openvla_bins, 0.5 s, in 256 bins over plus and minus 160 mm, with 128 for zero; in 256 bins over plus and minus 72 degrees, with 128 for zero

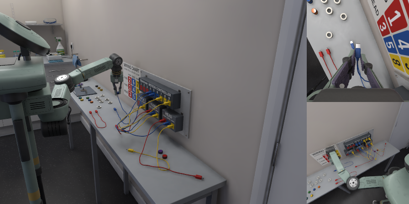R -250 -74 1738, -3 81 59, 100 -3 9, 14. Base. Camera 678, 1 -94 -34

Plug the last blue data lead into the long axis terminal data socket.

114 98 28 130 173 144 0 128 128 128
